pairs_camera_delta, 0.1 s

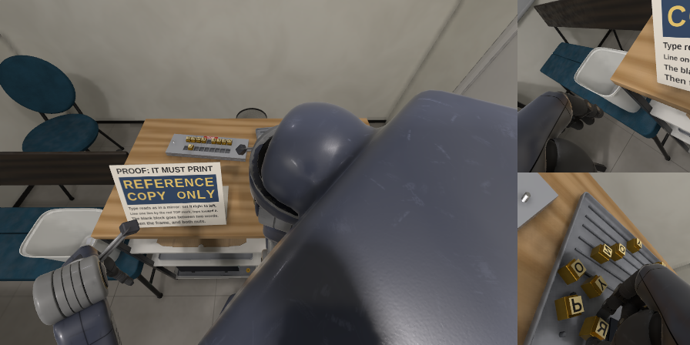R 77 -37 776, 20 60 78, 12 -80 59, 9, tips 15 29 124, 16 63 126, 6 44 68, -10 41 61, -21 40 55. L -353 230 502, 0 59 81, 88 38 -28, 96, tips 15 12 123, 21 -106 124, 4 -106 125, -13 -107 122, -28 -104 102. Base. Head -62 54. Camera 639, 0 -59 -81

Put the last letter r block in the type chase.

R: position x=+1 y=-10 z=-13 grip=-9 thumb thumb_x=+0 thumb_y=+4 thumb_z=-1 index index_x=+1 index_y=-5 index_z=-2 middle middle_x=+0 middle_y=+0 middle_z=+1 ring ring_x=+0 ring_y=+0 ring_z=+0 little little_x=+1 little_y=+0 little_z=+1 | L: position x=+0 y=+0 z=+0 rotation rx=+0.0 ry=+0.1 rz=+0.0 | base forward=+0 left=+0 turn_left=+0.0 | head pan=+0.1 tilt=+0.0
